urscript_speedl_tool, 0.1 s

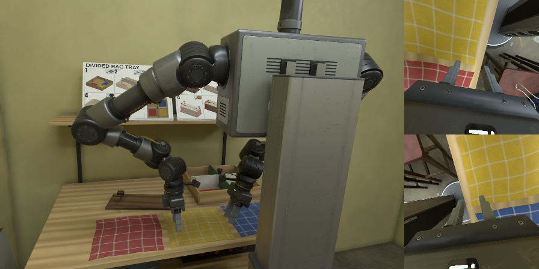R 127 523 916, -33 94 -9, -25 0 97, 36. L -65 527 866, 10 99 2, 25 0 -97, 50. Base. Camera 614, 1 22 98, 100 -4 0

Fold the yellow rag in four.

speedl(in_tool([-0.066, 0.006, 0.138, 0.02, -0.01, -0.05]), a=5) # right
rq_move(172) # right
speedl(in_tool([-0.004, 0.000, 0.148, 0.00, 0.00, 0.00]), a=5) # left
rq_move(171) # left
set_base([0.000, 0.000, 0.00])
